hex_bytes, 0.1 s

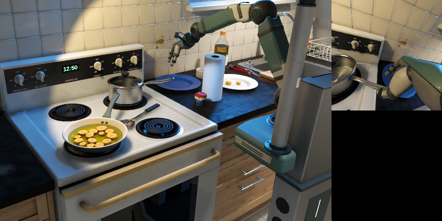R 47 517 1706, -38 92 -9, -22 0 98, 27, tips 15 18 124, 15 76 126, 6 43 74. Base. Camera 725, 2 42 91, 100 -4 0

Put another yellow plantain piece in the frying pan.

75B8E27927EA7FD859B76800800800800800800800800800800800800
